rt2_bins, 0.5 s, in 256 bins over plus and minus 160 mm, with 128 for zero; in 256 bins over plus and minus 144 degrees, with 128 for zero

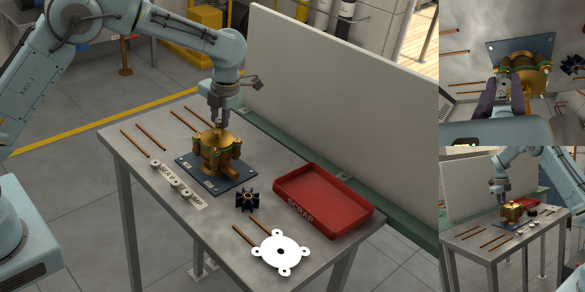R 619 -137 117, 0 0 -100, 8 -100 0, 25. Base. Camera 31 -811 717, 52 60 -60, 78 -63 4

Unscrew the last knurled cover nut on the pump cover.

0 133 131 129 128 128 158 201 128 128 128
